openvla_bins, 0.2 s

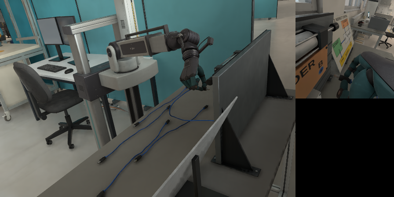R 211 -28 899, 51 86 9, -60 42 -68, 0, tips 18 38 104, 19 60 104, 7 33 70, -8 29 64, -17 31 56. Base. Camera 592, -15 -90 -42

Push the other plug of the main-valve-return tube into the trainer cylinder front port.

127 129 128 128 128 128 0 128 128 128 128 128 128 128 128 130 128 128 130 128 128 129 128 128 128
